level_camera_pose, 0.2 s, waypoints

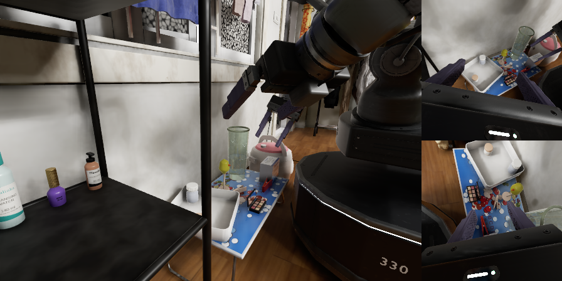R 200 193 693, -48 85 -20, -79 -32 52, 65. L 87 54 388, -31 56 76, 94 7 33, 110. Camera 553, 0 28 96, 100 0 0
R550548423452585480421468552065 L522514347469556576594507533110

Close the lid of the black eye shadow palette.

R547558413454589491422465552065 L522514347469556577594507533110
